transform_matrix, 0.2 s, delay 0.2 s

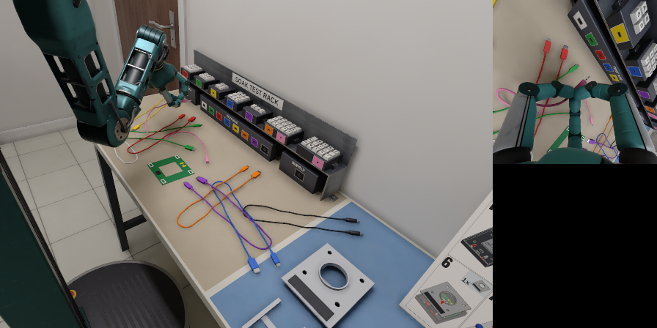R 421 209 107, 52 -9 -85, 26 -93 26, 1, tips 0 -9 137, 5 3 135, -9 5 137. Base. Camera -30 -603 554, 56 57 -60, 76 -64 9
matrix: 0.813 0.258 0.523 0.421 0.354 -0.931 -0.092 0.209 0.463 0.260 -0.847 0.107; gripper: 0.001; thumb: 0.000 -0.009 0.137; index: 0.005 0.003 0.135; middle: -0.009 0.005 0.137
base: 0.000 0.000 0.000

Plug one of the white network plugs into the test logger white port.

matrix: 0.888 -0.131 0.441 0.438 0.002 -0.957 -0.289 0.145 0.460 0.258 -0.849 0.070; gripper: 0.000; thumb: 0.000 -0.003 0.133; index: 0.000 0.000 0.131; middle: 0.000 0.000 0.130
